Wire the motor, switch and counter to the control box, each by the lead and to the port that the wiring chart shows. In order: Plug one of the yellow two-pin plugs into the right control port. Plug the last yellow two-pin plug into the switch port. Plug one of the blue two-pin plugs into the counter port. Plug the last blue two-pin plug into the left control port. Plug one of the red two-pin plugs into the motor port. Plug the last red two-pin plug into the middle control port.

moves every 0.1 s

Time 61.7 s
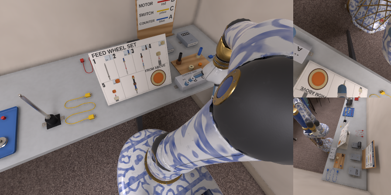C556 R562618336500600500414500450142t500418647i571541647m429541647e531530266 E470556

hold
E498490
E494466
E489438
E486421
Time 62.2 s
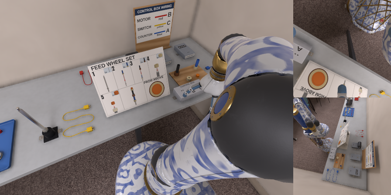C549 R560621336500600500415500448142t500418647i571541647m429541647e530532265 E469550

E487427
E492451
hold
hold
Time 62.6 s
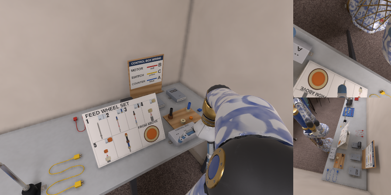C535 R555626336500600500417500444142t500418647i571541647m429541647e529538264 E467535

hold
hold
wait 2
B500501500
B500507497
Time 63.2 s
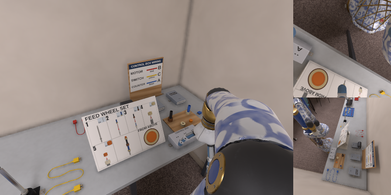C534 R555626336500600500417500444142t500418647i571541647m429541647e529538264 E467535

B500518491
B501530486
B501538483
B501542481
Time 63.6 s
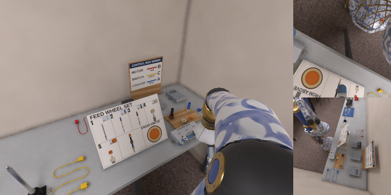C534 R555626336500600500417500444142t500418647i571541647m429541647e531538265 E467535

B501543481
B501539482
B500531485
B500521491
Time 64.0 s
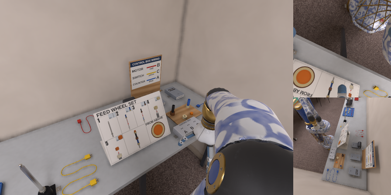C534 R555626336501600500417500444142t500418647i571541647m429541647e530538264 E467535

hold
hold
hold
hold
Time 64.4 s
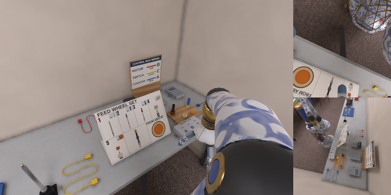C534 R555626336500600500417500444142t500418647i571541647m429541647e529538264 E467535

hold
hold
hold
hold
R494500501500500499500t500503500i497499500m503499500
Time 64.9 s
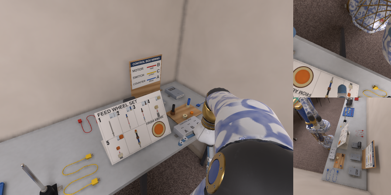C534 R555626336500600500417500444142t500418647i571541647m429541647e529538264 E467535

R486500503501500498500t500509500i493496500m507496500
R474501505502500497500t500512500i490494500m510494500
R463502507503501496500t500510500i491494500m509494500
R452502509503501495500t500508500i491495500m509495500
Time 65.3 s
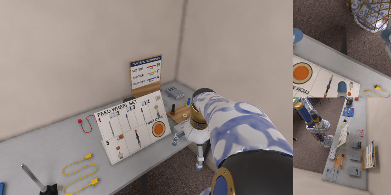C534 R545627338505600502417506445124t500430647i561535647m439535647e529538261 E467535

R445502510504501494500t500506500i491495500m509495500
R442503511504501493500t500505500i491495500m509495500
R442503511504501494500t500505500i491495500m509495500
R442503511504501494500t500507500i491495500m509495500
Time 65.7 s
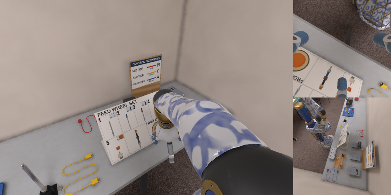C534 R522628342516598508417518447104t500437647i551529647m449529647e526538263 E467535

R442502511504501494500t500508500i491494500m509494500
R442502511504501494500t500508500i490494500m510494500
R442503511504501494500t500508500i490494500m510494500
R442503511504501494500t500508500i490494500m510494500
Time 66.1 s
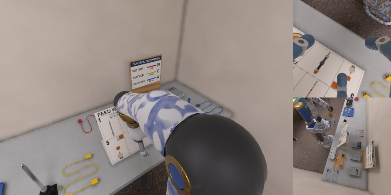C534 R501628347526596513419528449084t500445647i541524647m459523647e518536274 E467535

R442503511505501494500t500508500i489494500m511494500
R442503512505500494500t500509500i490494500m510494500
R443503511504500494500t500512500i495497500m505497500
R443504511504501494500t500512500i496498500m504498500
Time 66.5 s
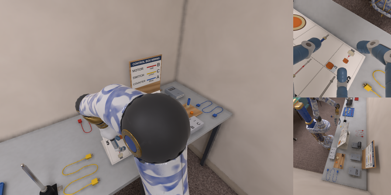C534 R473630352536591519422541453056t500458647i529516647m471516647e503539287 E467535

R443504511505501494500i498499499m502499499
R443503511505501494500t500508497i487493495m513493495
R443503511505500493500t500503500i499499500m501499500
R443503511505500493500t500506499i495497499m505497499
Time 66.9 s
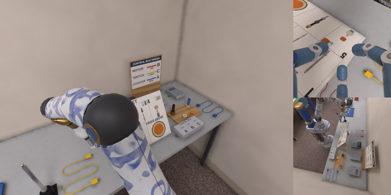C534 R449631357546586524426551457038t500468646i521512645m479512645e483548299 E467535

R443504511505500494500t500514496i487493494m513493494
R446505510505500494500t500501500i503502501m497502501
R450507510505500494500
R460513508504500495500i511506504m489506504
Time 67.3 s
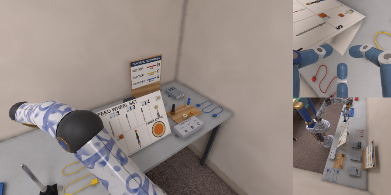C534 R426633361554579528431561461034t500473645i521512645m479512645e462565306 E467535

R471520506503500497500
R485527504502500498500
R494532502
R498535502
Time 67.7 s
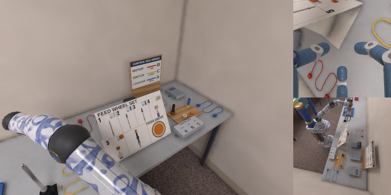C534 R418644363557577530433564463044t500470646i526515646m474515646e453578308 E467535

R500536501
R500536500
R500536500
R500536501
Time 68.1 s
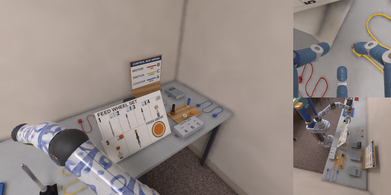C534 R418659363557576530433564463044t500470646i526515646m474515646e450583309 E467535

R500536501
R500532500
R500527500
R500519500
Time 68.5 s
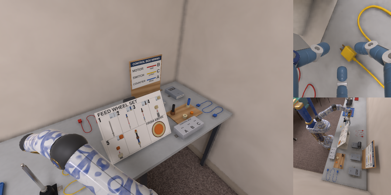C534 R418673363557577530433564463044t500470646i526515646m474515646e448590311 E467535

R500512500
R500505500
hold
R501500500501500500500
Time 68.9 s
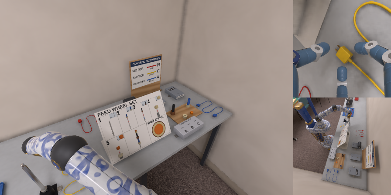C534 R418677363557577530433564463044t500470646i526515646m474515646e447592311 E467535

hold
hold
R500500502
R500500505
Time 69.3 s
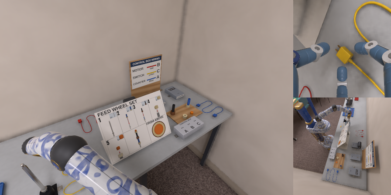C534 R418677363557576531433564464044t500470646i526515646m474515646e447592311 E467535

R501502508
R502505509
R502508506
R501509503
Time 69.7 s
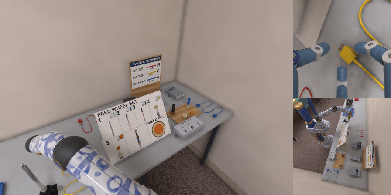C534 R419679366557576531433564464044t500470646i526515646m474515646e447594313 E467535

R500510501
R500510500
R500508500
R500505500
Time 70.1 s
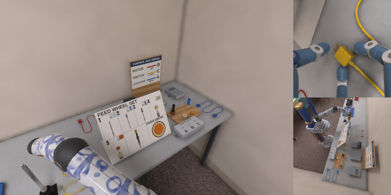C534 R419683367557576531433564464043t500470646i526514646m474514646e446597313 E467535

R500504500
Ri500503501m500502501
Ri500504501m499503501
Ri500505501m499504501
Ri500506501m499505501
R501504501
Rt500502500i498504501m502503501
Rt500504500i496501501m504500501
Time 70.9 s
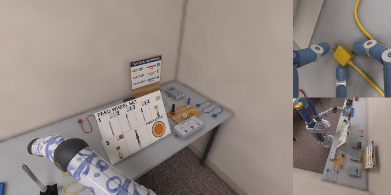C534 R418683367556577531433564464041t500471646i526512646m475512646e446597313 E467535

hold
R501504500t500504500i496501501m504500501
Rt500504501i496501501m504500501
Rt500504501i496501501m504500501
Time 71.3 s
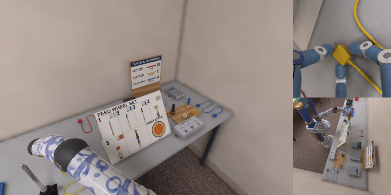C534 R418683367556577531433564464031t500475646i522509646m479509646e446597313 E467535

Rt500505500i496501501m505500501
Rt500506500i496501501m505500501
Rt500506500i500503501m501502501
Rt500505500m500503500
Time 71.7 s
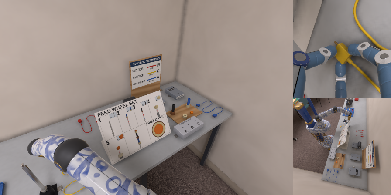C534 R418684367556577531433564464023t500482647i519508646m482507647e446597313 E467535

Rt500506500
Rt500506500
Rt500506500
Rt500506500
Rt500502498i497501499m504501499
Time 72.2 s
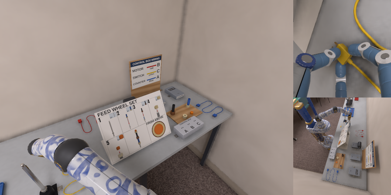C534 R418684367557576531433564464018t500489648i519508646m481508646e446597313 E467535

R501502500t500506496i492498497m509497496
Rt500506496i490497497m511496496
Rt500506497i490497497m511496496
Rt500507497i489496496m512496495
R501500500t500507496i488496494m513495494
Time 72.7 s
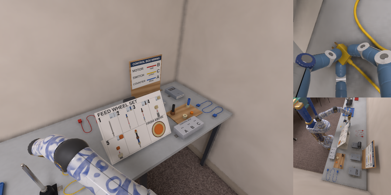C534 R418684367557576531433565464015t500491646i518508646m483507646e446597313 E467535

R501497500t500508496i487496494m514495494
R500493500i486495493m515494493
R500488500t500505498
R500482500t500503498i485495493m516495492
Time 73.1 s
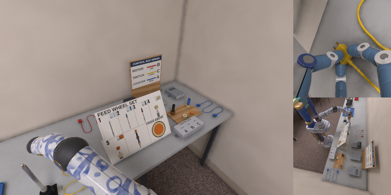C534 R419680367557576531433564464013t500494644i518507645m483507646e447596313 E467535

R501479500
R500481499
R500486499t500503499i485496493
R500493500m516496493
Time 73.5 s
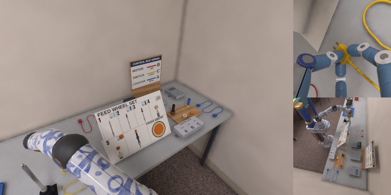C534 R419673367557577531433564464013t500494644i518507645m483507646e448591312 E467535

hold
Ri484496493
Rt500502499m517496492
hold
R500499500t500504498i481495491m520495490
R500494500t500509495i475491486m526491485
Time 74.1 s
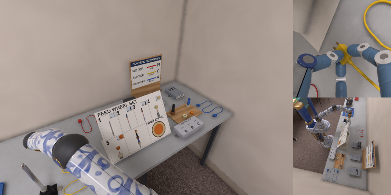C534 R419673367557576531433565464013t500494644i518508645m483507646e448591312 E467535

R500487500t500510495i474491485m527491484
R501475500t500509495
R501463499i474491484m527491483
R502454498t500507496i473491484
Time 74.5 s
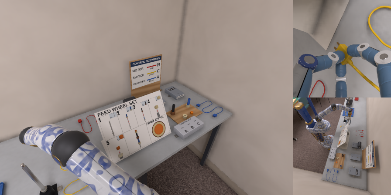C534 R419663367556577531433564464011t500496644i517507645m483507646e450585311 E467535

R505452495499500500500i473492484m528491483
R511457490m528492483
R517464485
R523472478m527493484
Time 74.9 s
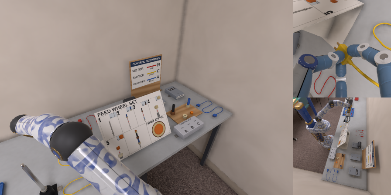C534 R423645363556577531433564463011t500496644i517507645m484507646e457572307 E467535

R528478474t500506497
R530481472i473493484
R531482472
R531482471t500505497m528493483
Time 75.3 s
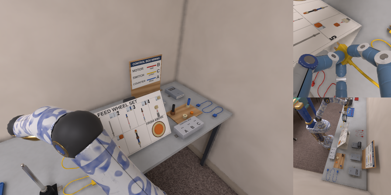C534 R435636351556577532433564463011t500496644i517508645m483507646e468557299 E467535

R531482472
R527484475
R523487478
R516491484t500504498i473493484
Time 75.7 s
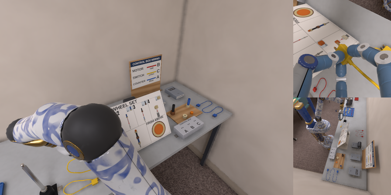C534 R447629341556577532433564463011t500496644i517508645m484507646e480547291 E467535

R510494490
R505497496
Rt500503498
hold
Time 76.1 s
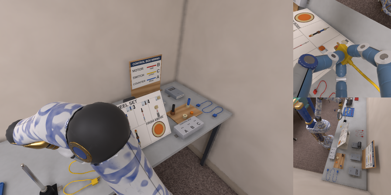C534 R450627338556577531433564463011t500496644i517508645m484507646e483545290 E467535

Rt500503499
Ri472494484m528494483
R500500500t500503499 B499497500
Rm529494483 B497491500
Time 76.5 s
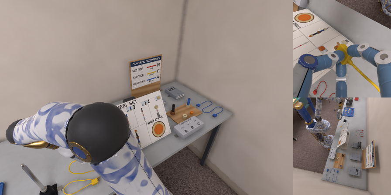C534 R450627338557576531433564463011t500495644i517508645m484507646e483546290 E467535

B494485500
Ri472494483 B492479500
B490473500
Rm529494482 B488467500
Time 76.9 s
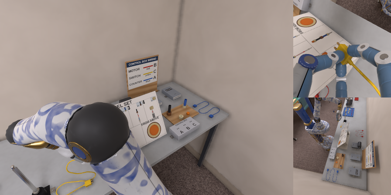C534 R450627338557576531433565463011t500495644i517508645m484507646e483546290 E467535

Rt500502499 B486462500
B484458500
B482454500
B482451501
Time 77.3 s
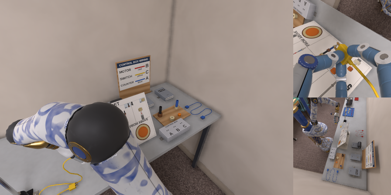C534 R450627338557576531433565463012t500495644i517508645m484507646e483546290 E467535

Ri471494483 B481449501
B480448500
B480447500
B481447500
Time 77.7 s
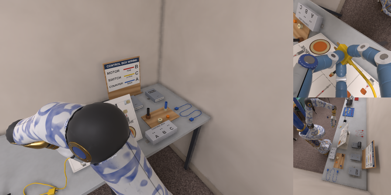C534 R450627338557576531433564463012t500495644i517508645m484507646e482546290 E467535

B481449500
B481451500
B482453501
B484456501
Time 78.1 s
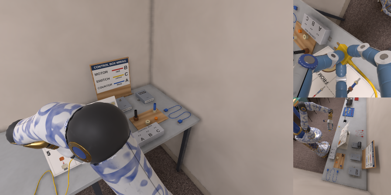C534 R450627338556576531433564463012t500495644i517508645m484507646e482546290 E467535

B485460500
B487465500
B489470500
B491476500
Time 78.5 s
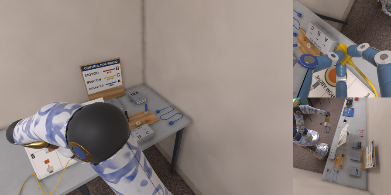C534 R450627338556577531433564463012t500495644i517508645m484507646e482546290 E467535

B493482500
B496489500
B498495500
hold
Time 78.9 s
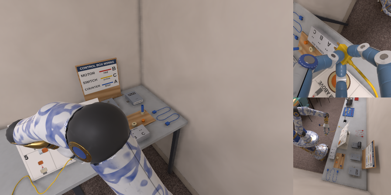C534 R450627338556577531433564463012t500495644i517508645m484507646e482546290 E467535

hold
hold
R503500503501501502500
R507500506503503505500
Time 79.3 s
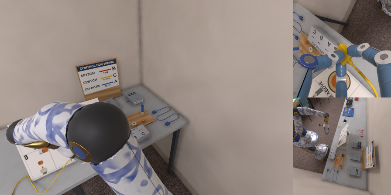C534 R450628338556577531432564464012t500495644i517508645m484507646e483545290 E467535

R514500512506506509500
R521501518509508512500
R526501523511510516500
R529501525512512519500
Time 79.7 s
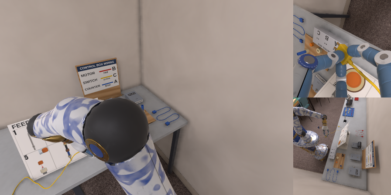C534 R458628346546582535419555479012t500495644i517508645m484507646e492541287 E467535

R531501527511513520500
R531501527511513521500
R530501527510513521500
R530501526509513521500
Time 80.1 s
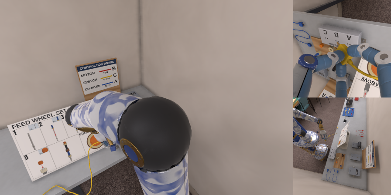C534 R470629357528587541404529504012t500495644i517508645m484507646e506538282 E467535

R531501527508513521500
R531501527508513521500
R531502527507514522500
R530502527506513522500
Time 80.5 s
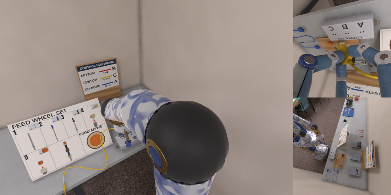C534 R482630369509588547403496525012t500495644i517508645m484507646e514537279 E467535

R528501528505513522500
R524501529504513522500
R518499532503513523500
R512497535502513523500
